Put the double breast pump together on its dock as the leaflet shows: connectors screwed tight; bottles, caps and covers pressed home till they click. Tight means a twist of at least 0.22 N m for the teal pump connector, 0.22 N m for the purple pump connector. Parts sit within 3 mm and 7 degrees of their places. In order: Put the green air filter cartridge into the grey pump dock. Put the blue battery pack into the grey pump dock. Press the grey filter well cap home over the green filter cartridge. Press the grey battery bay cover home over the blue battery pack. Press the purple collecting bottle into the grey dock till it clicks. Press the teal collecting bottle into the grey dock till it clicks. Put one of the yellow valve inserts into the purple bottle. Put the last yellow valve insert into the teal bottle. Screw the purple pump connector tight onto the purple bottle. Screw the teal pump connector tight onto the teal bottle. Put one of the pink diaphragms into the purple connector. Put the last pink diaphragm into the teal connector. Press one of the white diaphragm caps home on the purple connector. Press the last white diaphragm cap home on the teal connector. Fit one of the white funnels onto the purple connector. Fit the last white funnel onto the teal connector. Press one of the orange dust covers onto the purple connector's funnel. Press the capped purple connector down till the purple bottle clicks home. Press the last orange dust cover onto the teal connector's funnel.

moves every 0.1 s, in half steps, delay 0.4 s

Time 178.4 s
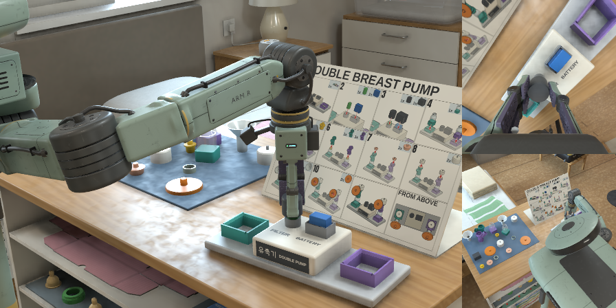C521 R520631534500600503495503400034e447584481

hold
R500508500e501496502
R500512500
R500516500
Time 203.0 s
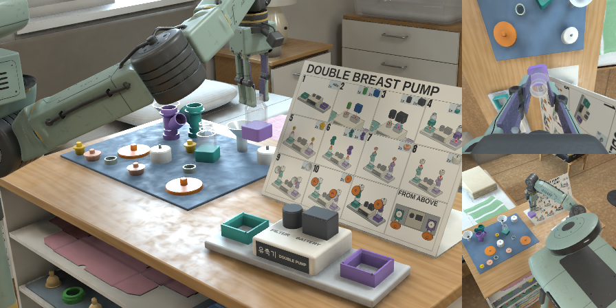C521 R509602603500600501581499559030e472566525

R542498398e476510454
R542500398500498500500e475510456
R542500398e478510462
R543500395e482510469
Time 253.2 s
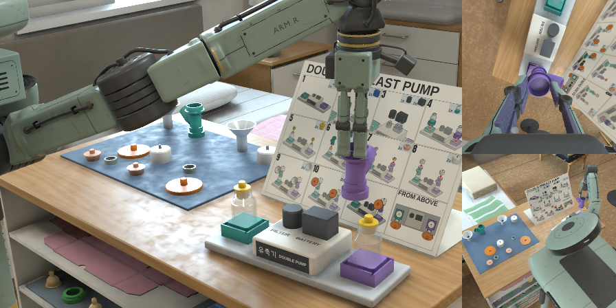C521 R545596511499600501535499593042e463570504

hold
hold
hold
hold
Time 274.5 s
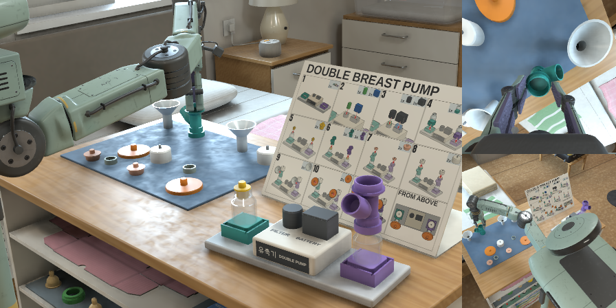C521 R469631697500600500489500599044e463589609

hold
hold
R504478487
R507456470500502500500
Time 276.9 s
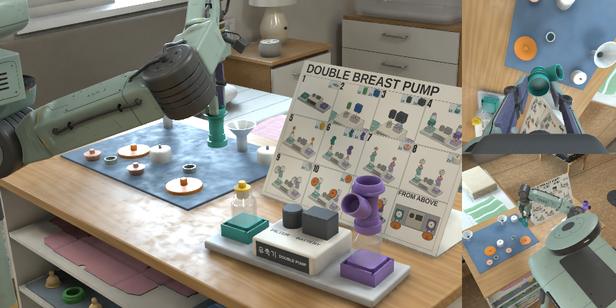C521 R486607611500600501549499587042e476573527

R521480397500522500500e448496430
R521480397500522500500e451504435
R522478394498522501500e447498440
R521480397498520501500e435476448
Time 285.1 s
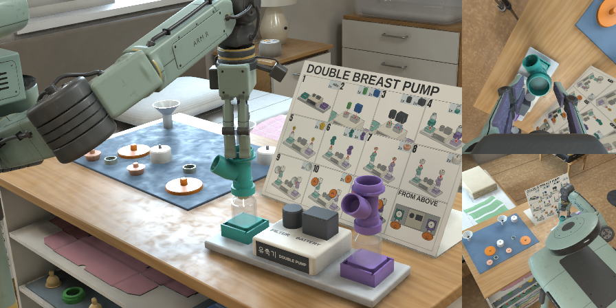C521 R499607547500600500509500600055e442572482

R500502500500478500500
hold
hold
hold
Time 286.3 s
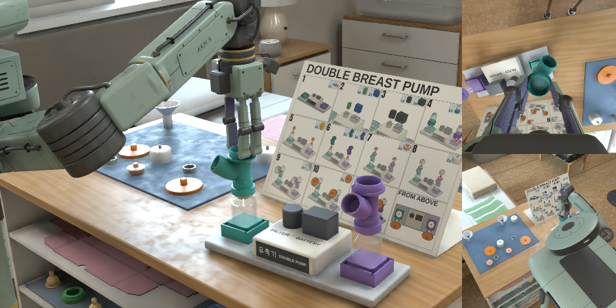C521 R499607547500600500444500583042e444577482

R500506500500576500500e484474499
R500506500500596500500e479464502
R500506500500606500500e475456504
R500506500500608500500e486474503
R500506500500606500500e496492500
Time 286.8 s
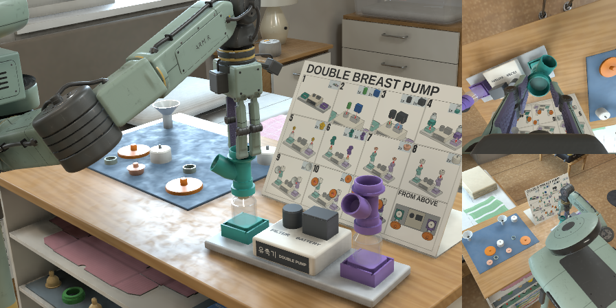C521 R499607547500600500458500591042e443575482

R500506500500608500500e502504499
R500506500500610500500
R500506500500606500500e500502500
R500506500500608500500e502506499
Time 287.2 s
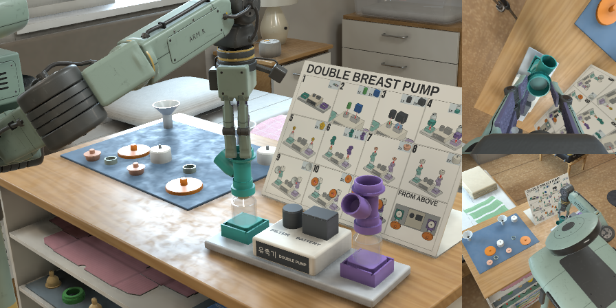C521 R499607547500600500530500595042e439568482

R500506500501606502500e504508498
R500506500500608500500e499502498
R500506500500608500500e501504497
R500506500500608500500e497498499
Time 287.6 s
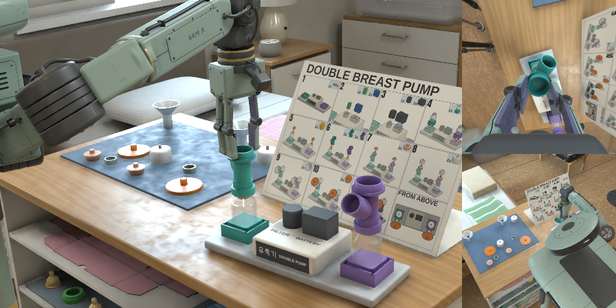C521 R499607547500600500589500546042e439567482

R500506500500608500500e499502498
R500506500500608500500e501506497
R501506502500606500500e501506497
R501506502500606500500e499502498
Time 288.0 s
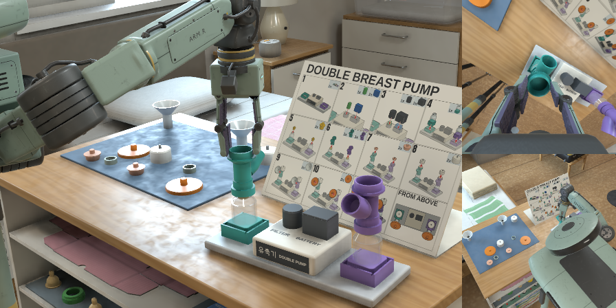C521 R499607546500600500596500470042e439568482

R501506502500610500500e499502498
R500506500500610500500e496500497
R500506500500608500500e499502498
R501506502500606500500e500508496
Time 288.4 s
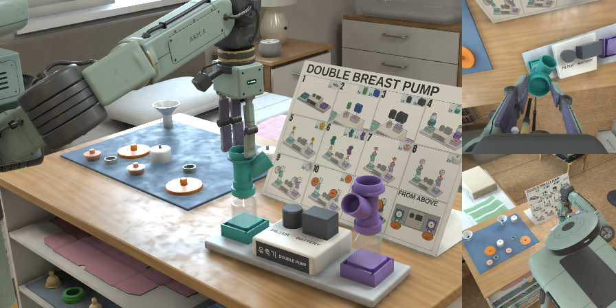C521 R499607546500600500547500412042e439568482

R501506502500608500500e499502498
R501506502500608500500e499504498
R500506500500610500500e497500499
R500506500500608500500e499502498
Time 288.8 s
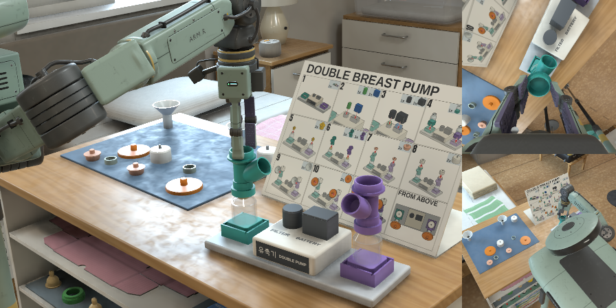C521 R499607546500600500470500405042e439567482

R500506500500604500500e499502498
R500506500500588500500e502504499
R500506500500568500500
R500506500500550500500e502502499
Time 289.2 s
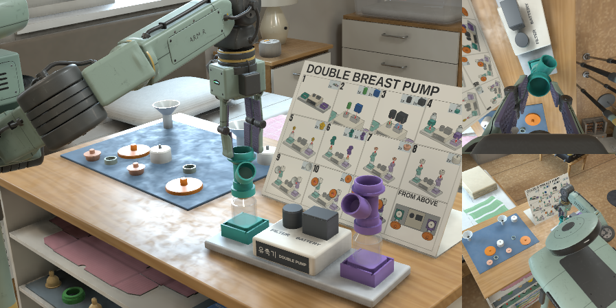C521 R499607547500600500411500454042e439568482

R500506500500540500500
R502506499500530500500
R502506499500524500500
hold
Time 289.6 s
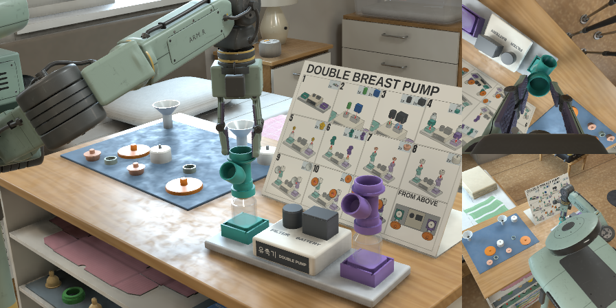C521 R499607547500600500401500516042e439567482

hold
hold
R499506498498506501515
hold
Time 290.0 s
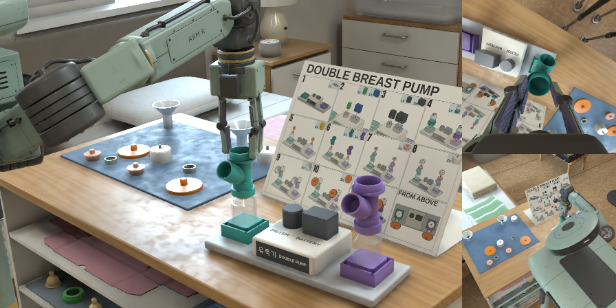C521 R499608547500600500407500536042e439567482

R499504498
hold
hold
hold
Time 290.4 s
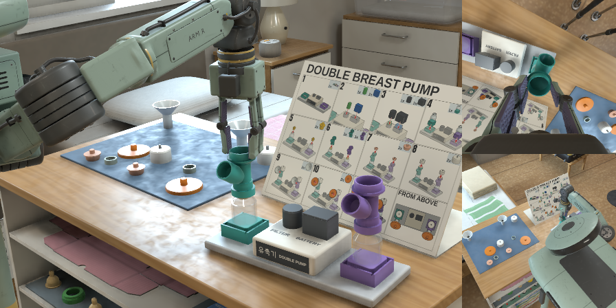C521 R499608547500600500408500539044e439566482

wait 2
R497478513e512506505
R492460529500496500500e527510513
R484464556500484500500e537504524
R475480578500472500497e542496534
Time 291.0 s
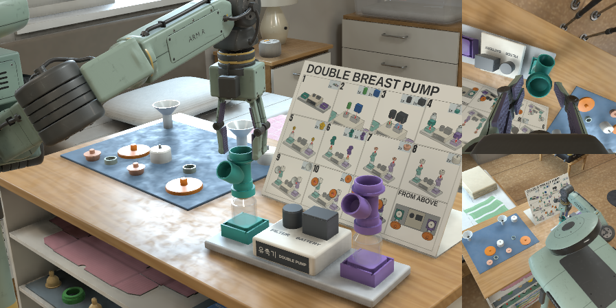C521 R499608547500600500408500540057e438566482

R468492595500466500500e543490541
R463500598501468502495e543490543
R455506595501468502500e541492544
R448510592502468499500e548506545
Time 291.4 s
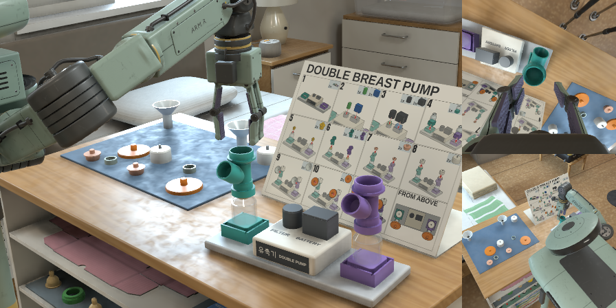C521 R497602553500600500406500535057e443567485

R440510589502468499500e548510545
R437512587503468501496e542502551
R434514586501468502500
R435514583501470502500
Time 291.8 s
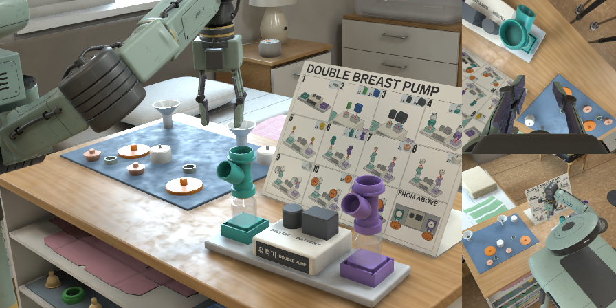C521 R489602573500600499401500512051e452565494

R433514584501468502500
R433514584501468502497
R435514583502470499500
R434514586502468499500
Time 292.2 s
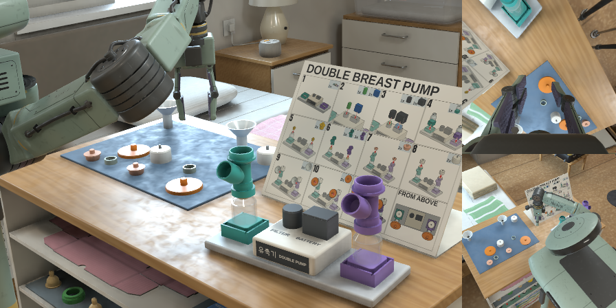C521 R476604592500600500401500488047e461565505

R433512584501468502500e522486590
R433512584501468502496
R433512584503470501500
R435514583503470501500
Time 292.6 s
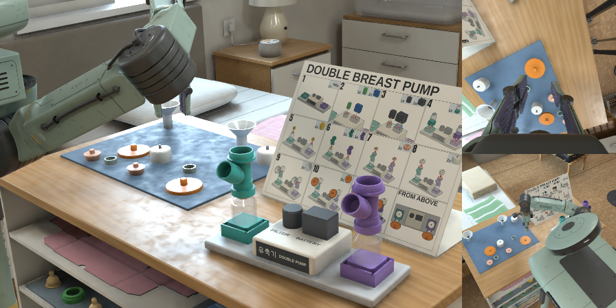C521 R462607609500600499406500466044e469563521

R435514583502468499500
R433516584502468499497
R428520580503468501500e503528611
R425526572501468502500e500536610
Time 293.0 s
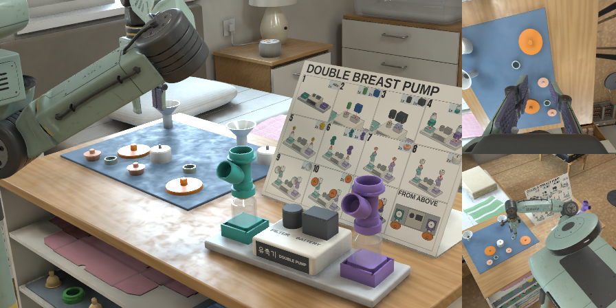C521 R447610627500600499417499445040e473561542

R419532566501468502500
R417536558502468499496
R422544549502468499500
R432554542503468501500
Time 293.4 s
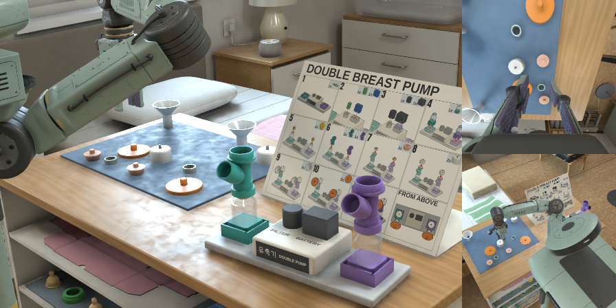C521 R433613645500600499432500427037e474562565

R448560531501478502500
R467558519503490501500
R483554511e496518518
R491548505
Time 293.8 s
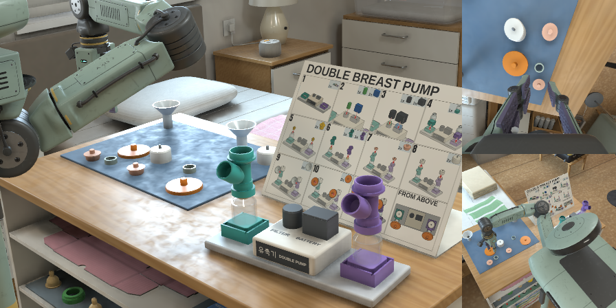C521 R415621657500600499451499413033e470567586

R496528502500500500500
R500510500
hold
hold
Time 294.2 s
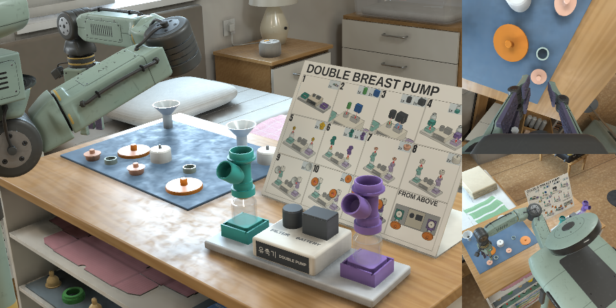C521 R407634662500600500461500408033e468573595

hold
hold
hold
R500506500500490500500
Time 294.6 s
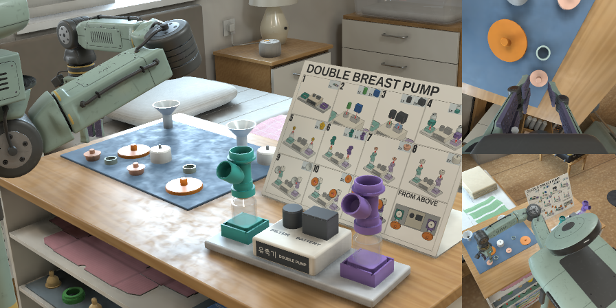C521 R407637662500600500461500408033e468574596

R500510500500480500500
R500514500500472500500
R498516501500470500500
R498520501500476500500
R500524500500484500500
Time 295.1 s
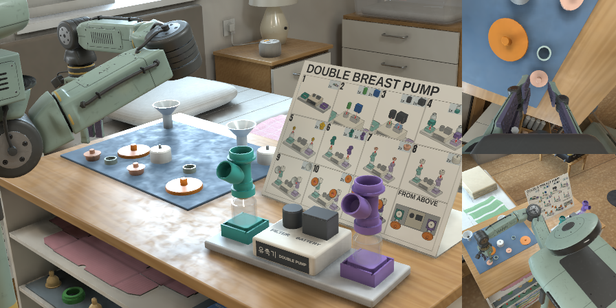C521 R407638662500600500465500406033e468575596

R500528500
R500528500e503508501
R500518500
hold
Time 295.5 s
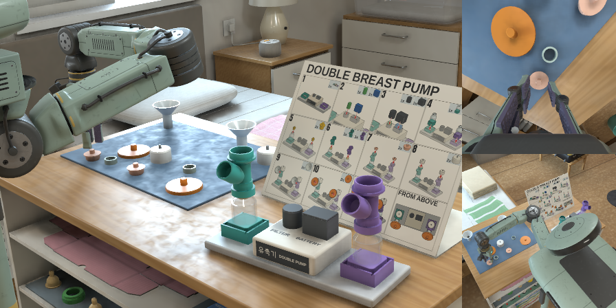C521 R406642662500600500483500401033e469579597

hold
R500500500500500500490
R500500500500500500467
hold
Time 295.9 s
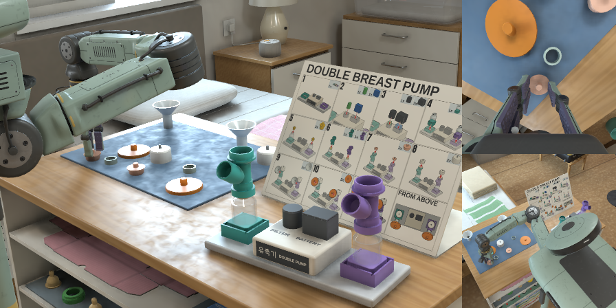C521 R406646662500600500485500401033e469581597

hold
hold
hold
hold
hold
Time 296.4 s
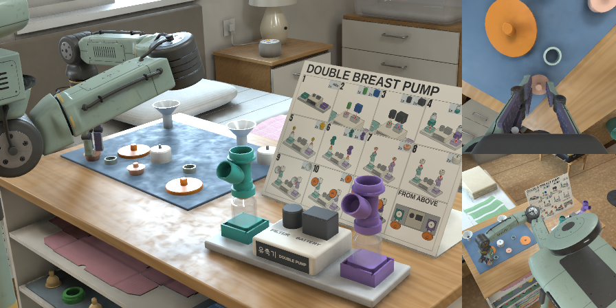C521 R406646662500600500485500401022e469581597

hold
hold
hold
hold
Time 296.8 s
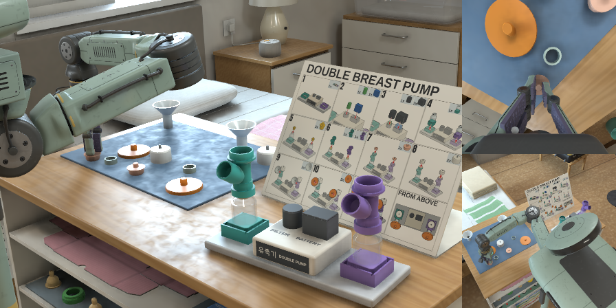C521 R406646662500600500485500401011e469581597

R508472494
R516442483
R530422467
R542420451e520462434
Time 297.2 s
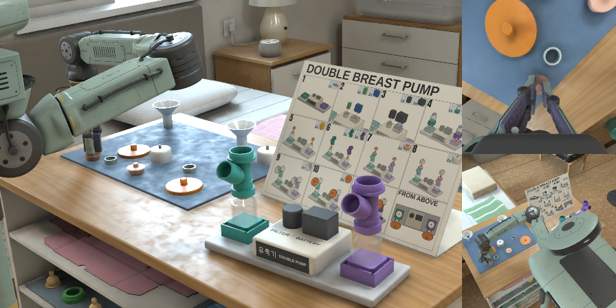C521 R406646662500600500485500401010e469581597

R551422442e521464422
R556422438
R557422437
R557424437
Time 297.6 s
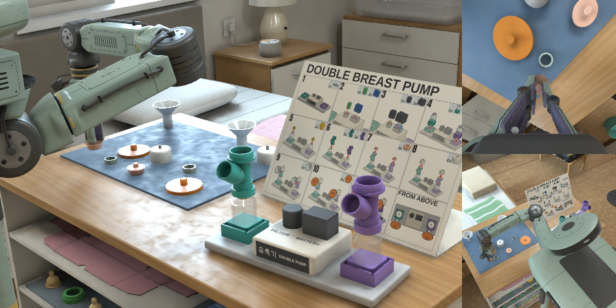C521 R410636659500600500485500401010e471577592

R558428434
R562434432
R566444428e507498413
R572456420e506506407
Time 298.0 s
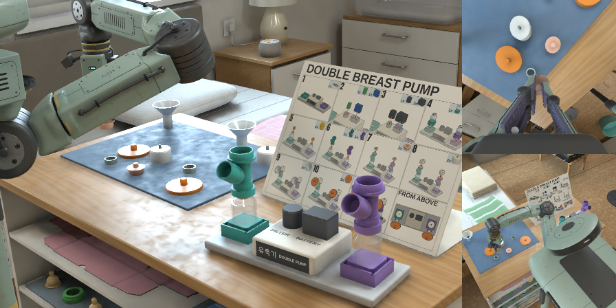C521 R421619646500600501485501401010e476571574

R572472418e498502395
R574486417e487498387
R578492415e476494384
R578492415e471498391
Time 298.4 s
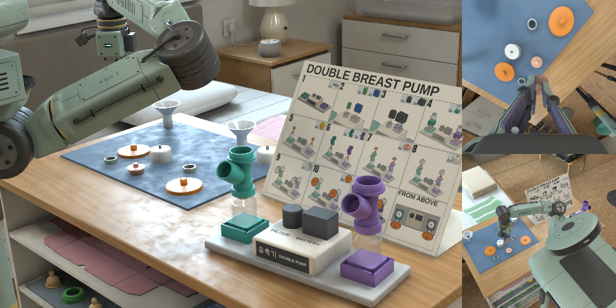C521 R435605632500600501485501401010e478569556

R576492416e464496395
R577494413e455494399
R578494415e447486406
R576494416e450492420
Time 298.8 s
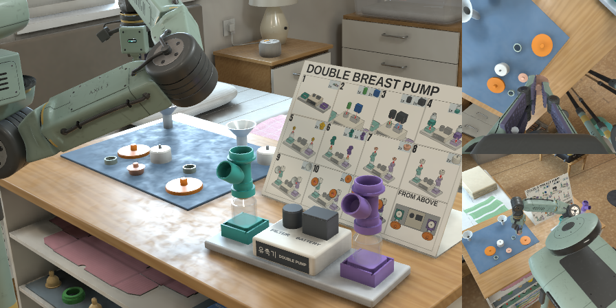C521 R450601614500600500485500401010e476570532

R576494416e447488428
R576494416e456500441
R576494416e457496450
R576494416e458494458
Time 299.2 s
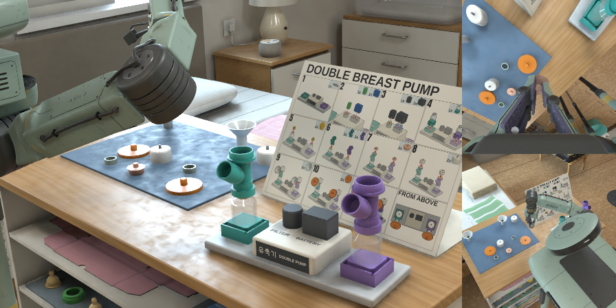C521 R467599596499600500485500401010e467569510

R576494416e470500468
R578494415e480508474
R577496418e475490481
R578494415e477486487
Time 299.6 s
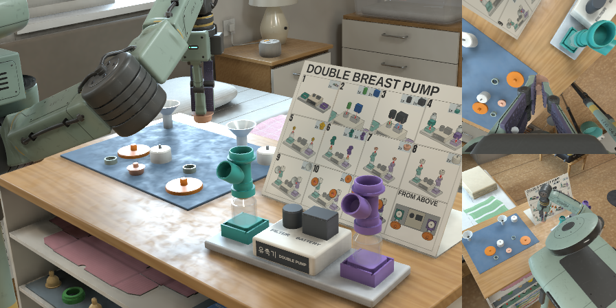C521 R483598578499600501485500401010e457568497

R577492413e489498492
R575494419e501508497
R576496416e508508503
R578494415e514504509
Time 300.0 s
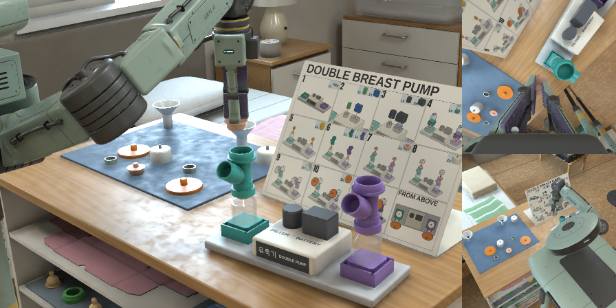C521 R499597560499600500485500401010e451568491

R578494415e519502515
R579496417e524500521
R580496419e531500529
R578496420e535496538
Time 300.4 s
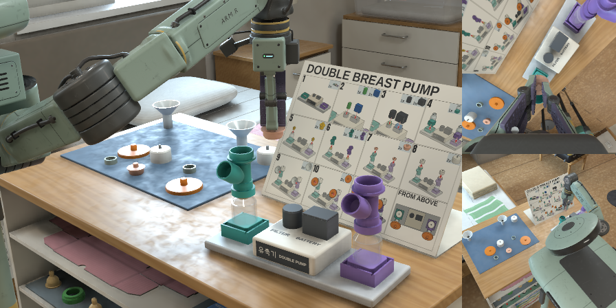C521 R515595542499600501485500401010e450569490

R577498418e540496547
R570504426e543496552
R556516442
R538526465
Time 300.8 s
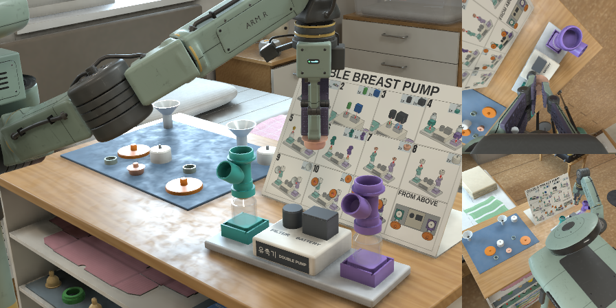C521 R531594523499600501485501401010e455569494

R520520485
hold
R501502502
hold
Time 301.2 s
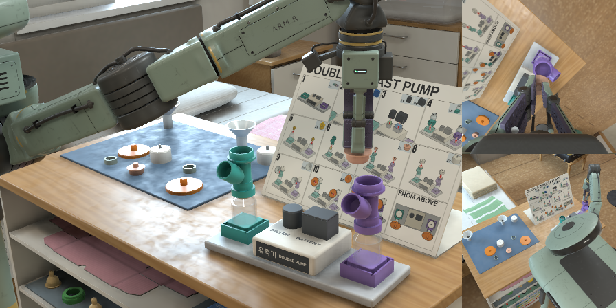C521 R545595507499600501485501401010e463569504

hold
R501500502
hold
hold
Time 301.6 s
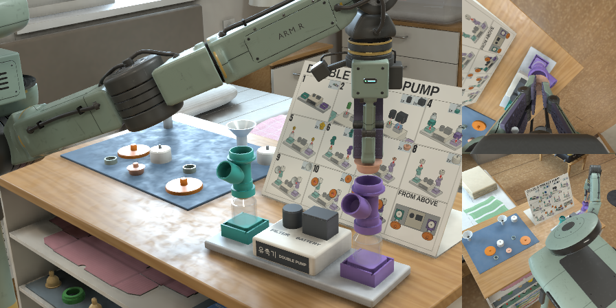C521 R548598505500600500485500401010e464570505

hold
R501512502
R502524504
R503528501
R500524500
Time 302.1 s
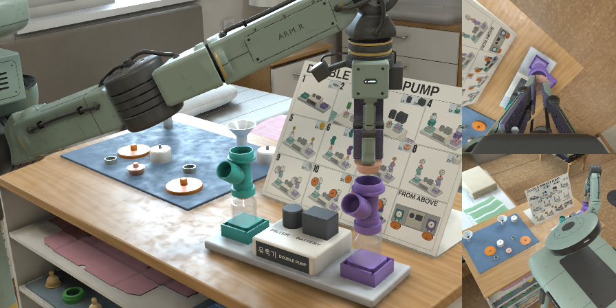C521 R548598505500600500485500401010e464571505

R500520500
R500520500
R501514502
hold
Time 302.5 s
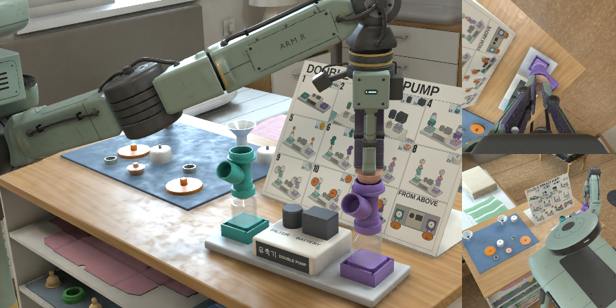C521 R548602506500600500485500401010e464573503

hold
R501502502501500502517
hold
hold
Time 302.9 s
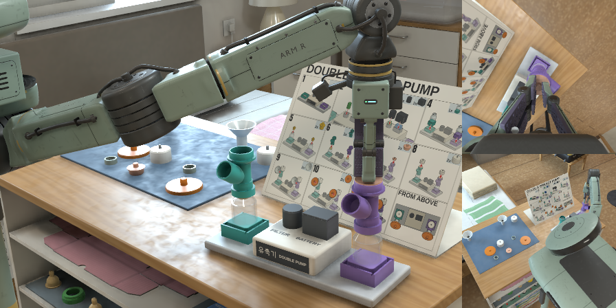C521 R548605506500600500485500401010e463575501

hold
hold
hold
hold
hold
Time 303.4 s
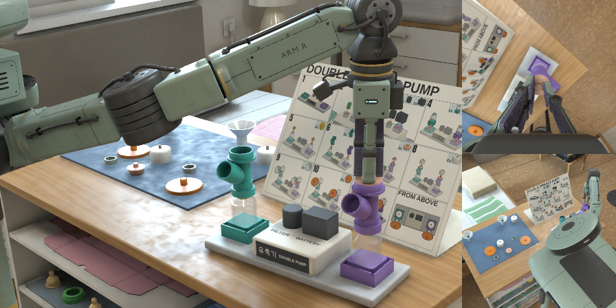C521 R548605506499600500485500401020e464575502

R491480509
R481460523
R459460548e470478477
R439478570e458486458
R428494582e458496454
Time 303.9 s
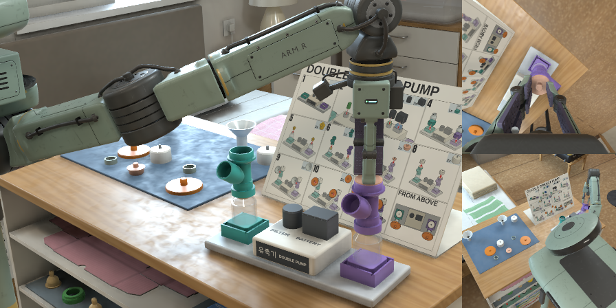C521 R548605506499600500485500401027e464575502

R425502586e467502463
R427504585e475504473
R428504587e481504481
R428504587e485498488
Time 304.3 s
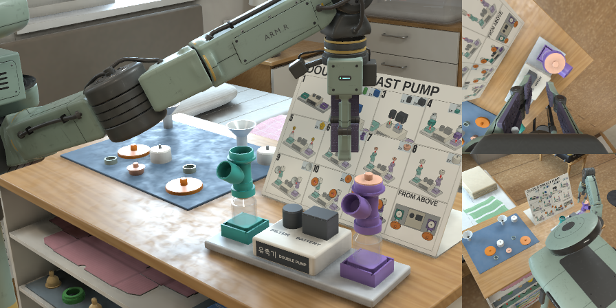C521 R538599518500600500485499401027e458571497

R427504585e489496492
R425504586e494494496
R428502584501500502503e499492503
R429504586e503488510
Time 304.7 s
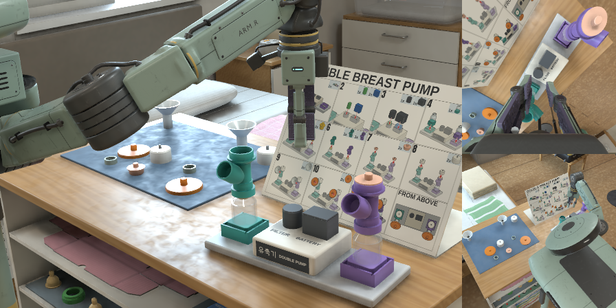C521 R523599536500600499485499401027e452571491

R429504586e507488514
R429504586e509484518
R426504588
R426502588e524492528
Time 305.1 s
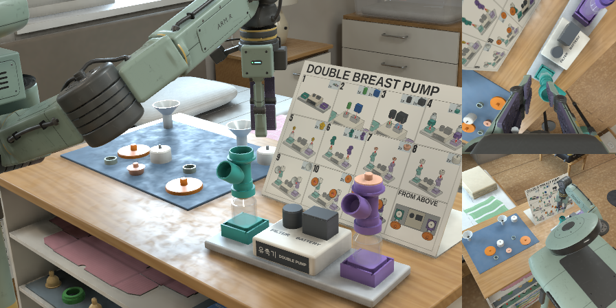C521 R507600554500600499485499401030e451570490

R426502588e529494535
R427504589e535496543
R426504588e539498550
R428504584e544502559
